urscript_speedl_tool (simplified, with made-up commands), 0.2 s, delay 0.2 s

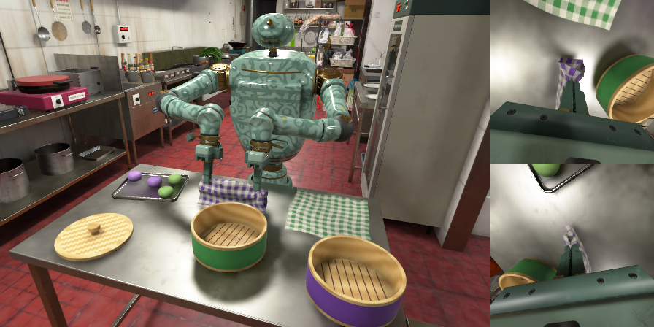R -123 467 885, -7 98 -21, 31 22 92, 2. L 44 466 835, -6 98 -20, -30 -21 -93, 2. Base. Camera 554, 1 42 91, 100 -1 0

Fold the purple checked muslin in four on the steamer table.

right: speedl(in_tool([0.002, 0.128, 0.035, 0.29, -0.01, -0.04]), a=5)
right: rq_move(243)
left: speedl(in_tool([-0.002, -0.125, 0.036, -0.29, 0.03, 0.01]), a=5)
left: rq_move(249)
set_base([0.000, 0.000, 0.00])
